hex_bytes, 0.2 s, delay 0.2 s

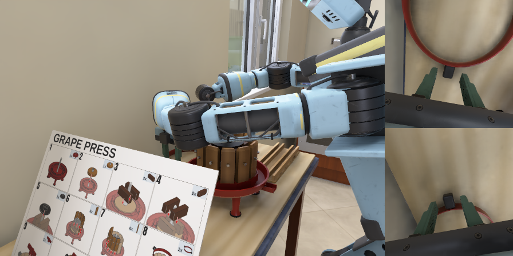R 49 422 1097, 0 100 0, 82 0 -57, 44. L -77 420 916, 1 100 0, 82 0 -58, 44. Base. Camera 1264, 0 31 95, 100 1 0

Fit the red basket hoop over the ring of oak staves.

7F87F68847F17FE7FD98E7FC80188780C8027FF99A800800800
